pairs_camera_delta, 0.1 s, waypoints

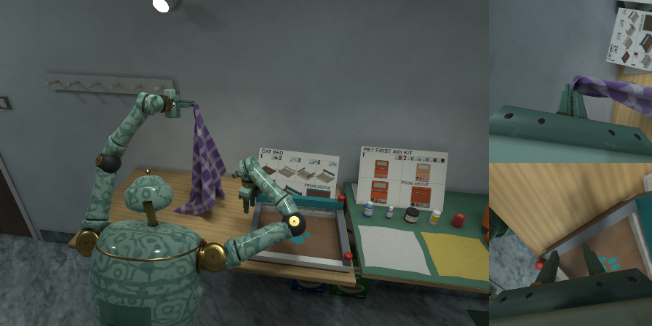R 22 196 1352, 0 86 50, 49 -44 75, 46. L -229 -254 1302, 66 -15 74, 0 98 20, 2. Base. Camera 1834, 0 -86 -51

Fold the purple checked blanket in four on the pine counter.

R: position x=+0 y=+0 z=+0 rotation rx=+0.2 ry=+0.2 rz=+0.3 | L: position x=+13 y=-33 z=-21 rotation rx=+7.1 ry=+4.1 rz=-6.0 grip=-2 | base forward=+0 left=+0 turn_left=+0.0
